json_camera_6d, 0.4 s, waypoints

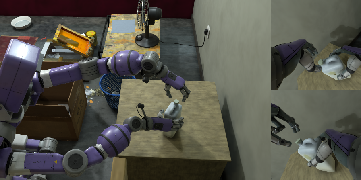R 174 123 1281, 48 -27 84, 85 36 -37, 85, tips 15 -3 124, 21 97 126, 4 97 125, -12 98 122. L 192 33 1241, 20 68 70, -91 -13 39, 48, tips 15 -15 124, 23 -78 125, 6 -78 125, -10 -40 66. Camera 1660, -1 -70 -72
{"right": {"position": [0.174, 0.123, 1.281], "rotation": [0.205, -0.892, -0.402, 0.853, 0.365, -0.373], "gripper": 0.085, "thumb": [0.015, -0.003, 0.124], "index": [0.021, 0.097, 0.126], "middle": [0.004, 0.097, 0.125], "ring": [-0.012, 0.098, 0.122]}, "left": {"position": [0.192, 0.033, 1.241], "rotation": [-0.359, 0.717, -0.598, -0.911, -0.131, 0.390], "gripper": 0.048, "thumb": [0.015, -0.015, 0.124], "index": [0.023, -0.078, 0.125], "middle": [0.006, -0.078, 0.125], "ring": [-0.010, -0.040, 0.066]}}

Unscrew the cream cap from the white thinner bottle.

{"right": {"position": [0.174, 0.123, 1.281], "rotation": [0.206, -0.892, -0.401, 0.853, 0.365, -0.374], "gripper": 0.065, "thumb": [0.015, 0.009, 0.124], "index": [0.021, 0.087, 0.126], "middle": [0.004, 0.085, 0.125], "ring": [-0.012, 0.087, 0.122]}, "left": {"position": [0.192, 0.034, 1.242], "rotation": [-0.382, 0.708, -0.594, -0.904, -0.153, 0.399], "gripper": 0.040, "thumb": [0.016, -0.022, 0.124], "index": [0.023, -0.075, 0.125], "middle": [0.006, -0.075, 0.125], "ring": [-0.010, -0.040, 0.064]}}
